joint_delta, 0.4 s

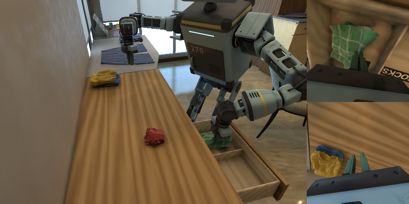R joints 120 67 -94 118 94 -91 46, 427 -329 991, 0 0 -100, -8 100 0, 15. L joints 69 66 -79 110 -108 66 -162, 367 320 738, -7 -15 -99, 44 88 -17, 3. Torso joints 440. Base. Camera 1055 675 1445, -52 -65 -55, -77 64 -4

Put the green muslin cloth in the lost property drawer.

L492499499481504484481501
